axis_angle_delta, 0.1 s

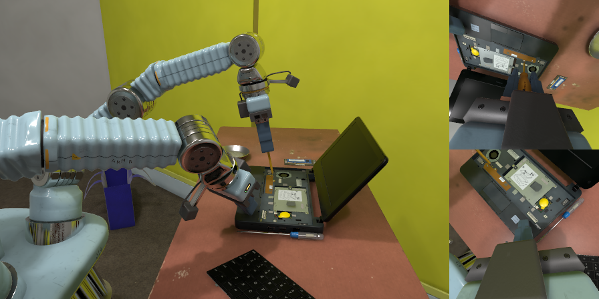R 637 -53 40, 36 50 -79, 81 -58 1, 0. L 667 113 111, 22 -3 -97, -8 100 -5, 25. Camera 666 -682 415, -11 92 -37, 99 12 -1

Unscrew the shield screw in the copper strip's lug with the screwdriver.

right position: 0.0 0.0 -0.3; rotation: -0.32 0.84 0.43 0.2; gripper: 0.0
left position: 0.0 0.0 -0.3; gripper: 0.0
